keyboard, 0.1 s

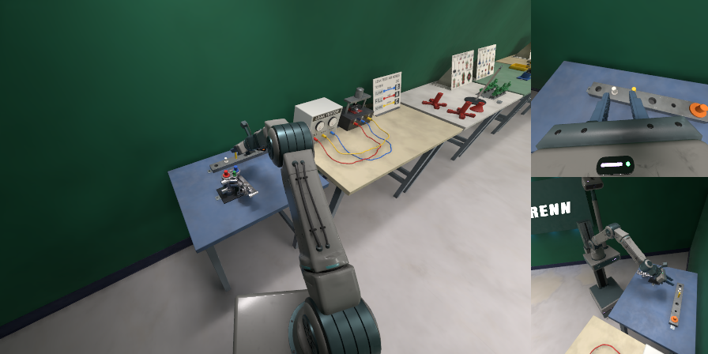R -146 585 795, -61 60 52, 65 0 76, 34. Camera 1527, 0 70 71, 100 0 0

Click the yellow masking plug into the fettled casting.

> a1 f9 w11 e2
